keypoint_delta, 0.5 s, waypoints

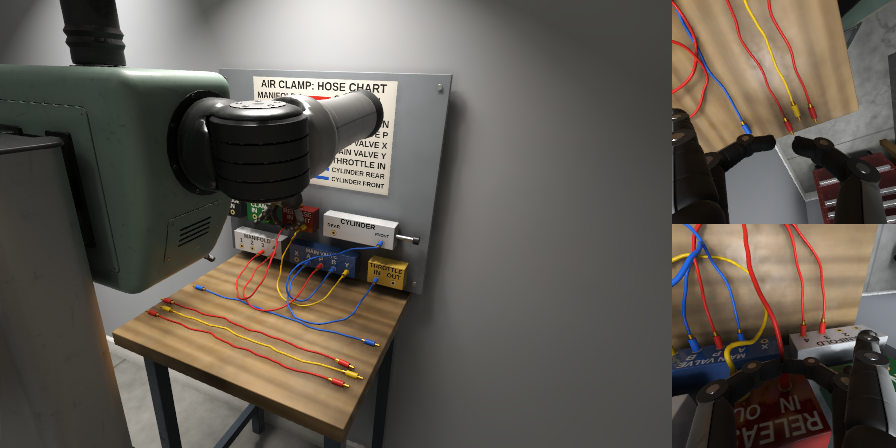R -145 434 1046, -12 98 16, -90 -17 39, 0, tips 0 -11 130, 23 87 142, 0 6 133, -23 78 145. L -416 479 848, 2 100 3, -79 3 -62, 16, tips 0 18 129, 23 -102 130, 0 -16 131, -23 -100 131. Base. Camera 604, 1 37 93, 100 -3 0

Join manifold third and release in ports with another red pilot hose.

R503497506504501498496500502t500523481i500502498m500467466r500501500 L500499498503500504496500498t500500500i500499499m500500500r500498497
